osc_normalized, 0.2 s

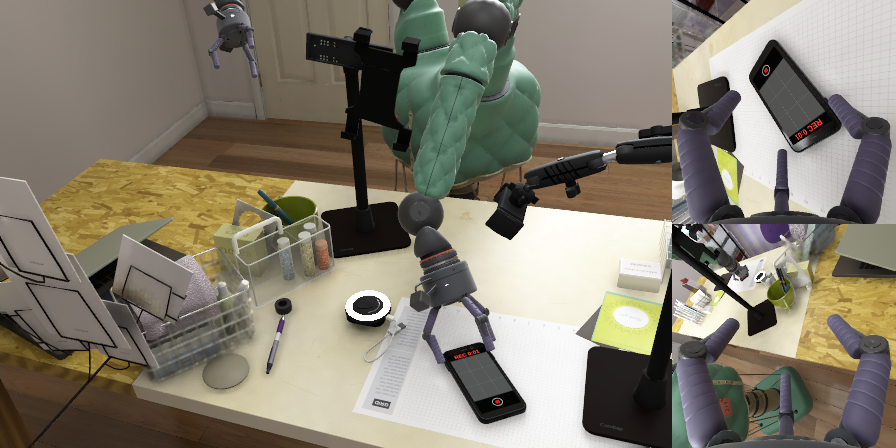R 545 -104 297, 20 86 -48, 98 -21 3, 102. L 456 748 38, 0 68 -73, 86 -37 -34, 102. Camera 913 1380 819, -30 -78 -55, -91 41 -9

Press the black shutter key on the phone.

[0.000, 0.000, 0.000, 0.000, 0.000, 0.000, -1.00, -0.114, -0.072, 0.149, 0.000, 0.000, 0.000, -1.00]
